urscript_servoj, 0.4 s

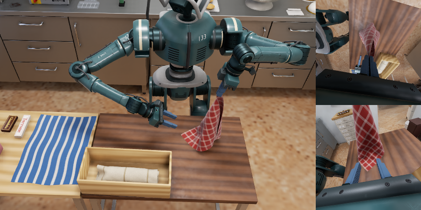R joints 55 64 -81 123 -68 32 -55, 354 -73 136, 6 86 -50, 100 -7 -1, 46. L joints 104 44 -79 114 -66 91 -22, 375 106 332, -3 -26 -97, 100 -10 0, 1. Torso joints 472. Base. Camera 1245 -200 1171, -69 4 -72, 5 100 1
servoj([0.9641, 1.1096, -1.4059, 2.1407, -1.1870, 0.5547, -0.9684]) # right
rq_move(148) # right
servoj([1.8211, 0.7680, -1.3762, 1.9810, -1.1462, 1.5868, -0.3804]) # left
rq_move(252) # left
set_torso([0.472])
set_base([0.000, 0.000, 0.0000])

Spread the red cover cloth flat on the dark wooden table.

servoj([0.9638, 1.1098, -1.4057, 2.1404, -1.1864, 0.5549, -0.9693]) # right
servoj([1.8315, 0.7576, -1.2983, 1.9372, -1.1062, 1.6479, -0.6503]) # left
rq_move(254) # left
set_base([0.000, 0.000, -0.0001])
